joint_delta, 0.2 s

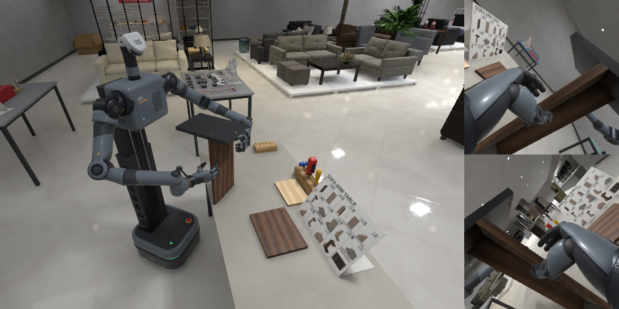R joints 8 40 -28 97 136 -36 -9, 501 -42 1040, -19 98 -1, 98 19 0, 46, tips 17 15 124, 26 78 125, 6 78 125, -15 78 121. L joints 23 46 -25 62 147 -77 -14, 529 207 1040, -42 -91 0, -91 42 1, 46, tips 17 -16 124, 26 -78 124, 6 -78 124, -15 -78 121. Torso joints 821. Base. Camera 1058 -925 1799, -36 75 -56, 91 42 -1

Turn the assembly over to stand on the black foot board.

R509491481507489525505501t500500500i500500500m500500500r500500499 L475482532543462521522501t500500500i500500500r500500500 B500500500
